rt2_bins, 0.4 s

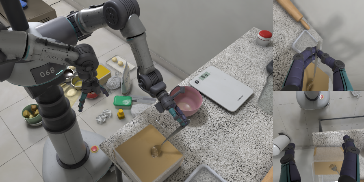R 271 49 929, 0 0 -100, 0 100 0, 83, tips 0 -50 96, 8 49 97, -8 49 97. L 521 193 923, 95 -12 -29, 12 -70 71, 0, tips 0 2 94, 8 -4 97, -8 -5 97. Camera 717 -186 1512, -49 46 -74, 68 73 0

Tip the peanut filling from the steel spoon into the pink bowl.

0 128 128 128 128 128 128 0 128 128 128 128 128 128 128 128 128 125 117 112 97 139 127 255 128 128 128 128 128 128 128 128 128
